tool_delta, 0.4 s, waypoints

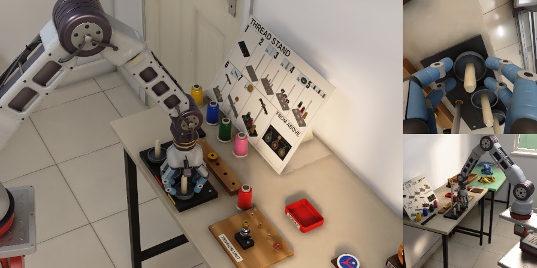R -13 1312 1268, 0 100 0, -99 0 -14, 47, tips 18 -32 146, 18 31 146, -18 31 146, -18 -31 146. Camera 1363, 2 66 75, 100 -3 0

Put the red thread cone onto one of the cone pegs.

R510457439500499501499t500501501i500500501m500500501r500500501
